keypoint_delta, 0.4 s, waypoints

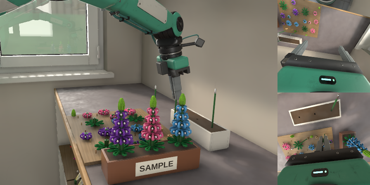R 121 199 767, 20 98 8, 37 0 -93, 4. L -129 -73 1094, 0 100 0, -39 0 92, 110. Base. Camera 358, 1 25 97, 100 -2 0

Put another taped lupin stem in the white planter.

R584456568506499496502499504 L501501502499499499499499499 B500500500
